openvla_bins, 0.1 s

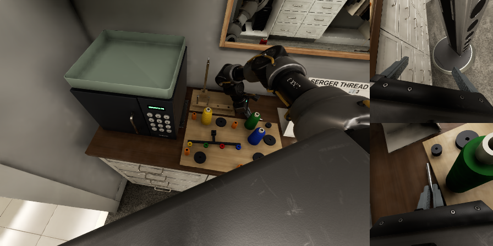R 355 -45 857, 58 59 56, -31 80 -52, 9. L -214 452 556, 65 26 72, -39 92 1, 110. Base. Head -22 57. Camera 1621, 0 -54 -84

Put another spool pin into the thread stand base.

128 123 120 130 121 130 0 128 128 128 128 128 128 255 128 128 128 128 128
